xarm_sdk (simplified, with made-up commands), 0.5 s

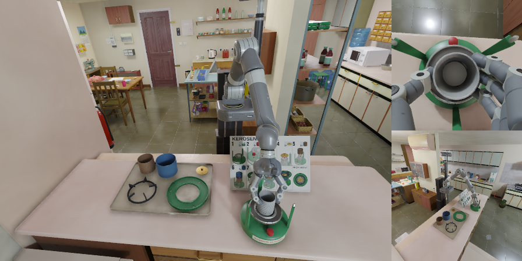R 725 50 1087, 47 -6 -88, -9 -100 2, 62, tips 0 -45 176, 30 31 178, 0 41 178, -30 31 178. Base. Camera 1284 -190 1761, -86 -6 -51, -3 100 -7
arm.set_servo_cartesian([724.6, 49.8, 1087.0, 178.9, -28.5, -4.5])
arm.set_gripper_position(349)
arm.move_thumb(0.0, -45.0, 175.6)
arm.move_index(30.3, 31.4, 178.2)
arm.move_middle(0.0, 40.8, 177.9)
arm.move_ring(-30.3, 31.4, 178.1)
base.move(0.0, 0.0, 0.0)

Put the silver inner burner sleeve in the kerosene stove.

arm.set_servo_cartesian([724.4, 50.2, 1081.2, 178.4, -28.3, -4.3])
arm.set_gripper_position(268)
arm.move_thumb(0.0, -30.9, 173.5)
arm.move_index(30.3, 22.8, 176.3)
arm.move_middle(0.0, 33.0, 176.8)
arm.move_ring(-30.3, 22.8, 176.0)
base.move(0.1, 0.0, 0.0)
